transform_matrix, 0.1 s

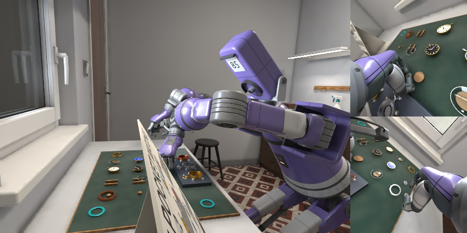R 541 -242 861, 1 1 -100, 99 17 1, 15, tips 18 26 106, 17 69 108, 6 44 74, -10 40 66. L 549 8 790, 0 0 -100, -58 -82 0, 6, tips 18 -31 107, 18 -61 108, 7 -44 64, -10 -41 57. Base. Camera 675 716 1114, -21 -96 -15, -98 21 3
right matrix: -0.171 0.985 0.007 0.541 0.985 0.171 0.006 -0.242 0.005 0.008 -1.000 0.861; gripper: 0.015; thumb: 0.018 0.026 0.106; index: 0.017 0.069 0.108; middle: 0.006 0.044 0.074; ring: -0.010 0.040 0.066
left matrix: 0.818 -0.575 -0.001 0.549 -0.575 -0.818 0.002 0.008 -0.002 -0.001 -1.000 0.790; gripper: 0.006; thumb: 0.018 -0.031 0.107; index: 0.018 -0.061 0.108; middle: 0.007 -0.044 0.064; ring: -0.010 -0.041 0.057
base: 0.000 0.000 0.000

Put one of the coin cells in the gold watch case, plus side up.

right matrix: -0.171 0.985 0.008 0.541 0.985 0.171 0.006 -0.242 0.005 0.008 -1.000 0.861; gripper: 0.016; thumb: 0.018 0.025 0.106; middle: 0.006 0.043 0.074
left matrix: 0.792 -0.610 -0.001 0.536 -0.610 -0.792 0.002 0.019 -0.003 -0.001 -1.000 0.808; gripper: 0.000; thumb: 0.018 -0.036 0.103; index: 0.019 -0.054 0.104; middle: 0.007 -0.045 0.063; ring: -0.010 -0.042 0.056
